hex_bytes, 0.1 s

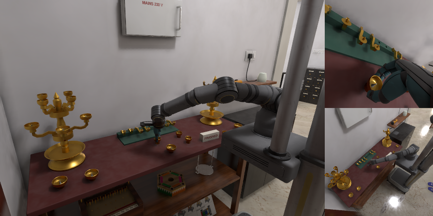R -22 490 932, 0 100 1, 8 -1 100, 31, tips 13 17 104, 20 61 105, 5 61 105. Base. Camera 523, 0 32 95, 100 -1 0

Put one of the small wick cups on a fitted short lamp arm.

8037FC7C2800800800CA9800800800800800800800800800800800800
